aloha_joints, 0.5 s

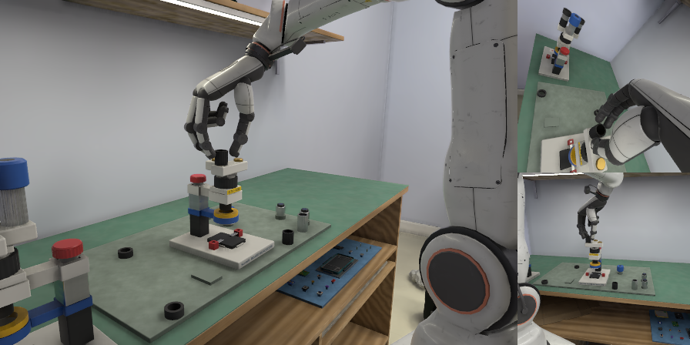R joints 6 1 95 11 92 -113, 547 91 249, 4 1 -100, 29 96 2, 30, tips 21 41 176, 34 93 178, 9 92 178, -14 57 94, -31 55 84. Torso joints 328. Base. Camera -117 462 359, 80 -56 -21, -57 -82 1
[0.098, 0.021, 1.651, 0.190, 1.597, -1.977, 0.22, 0.021, 0.041, 0.176, 0.034, 0.093, 0.178, 0.009, 0.092, 0.178, -0.014, 0.057, 0.094, -0.031, 0.055, 0.084, 0.328, 0.000, 0.000, 0.000]

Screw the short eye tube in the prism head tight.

[0.073, 0.222, 1.408, -0.046, 2.042, -2.521, 0.14, 0.022, 0.047, 0.176, 0.033, 0.084, 0.177, 0.009, 0.087, 0.178, -0.014, 0.057, 0.093, -0.030, 0.055, 0.084, 0.328, 0.000, 0.000, 0.000]
